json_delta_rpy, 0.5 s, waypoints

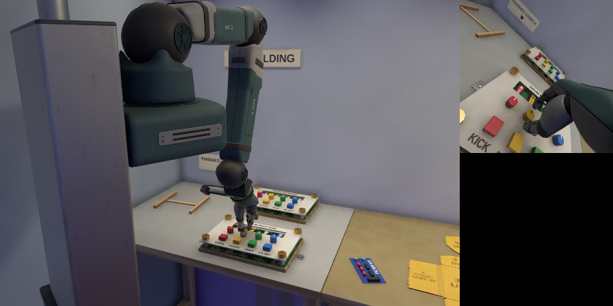R 388 176 56, 0 0 -100, 90 44 0, 18, tips 15 24 125, 16 70 126, 6 43 74. Base. Camera -223 -601 550, 56 79 -26, 81 -58 -1

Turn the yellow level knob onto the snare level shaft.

{"arm": {"position": {"x": -3.6, "y": 2.7, "z": -0.3}, "rotation": {"roll": 0.1, "pitch": 0.1, "yaw": 0.6}, "grip": 0.19, "thumb": {"thumb_x": -0.3, "thumb_y": 0.2, "thumb_z": -0.5}, "index": {"index_x": -0.1, "index_y": -0.2, "index_z": -0.1}, "middle": {"middle_x": -0.2, "middle_y": 0.3, "middle_z": -0.2}}}
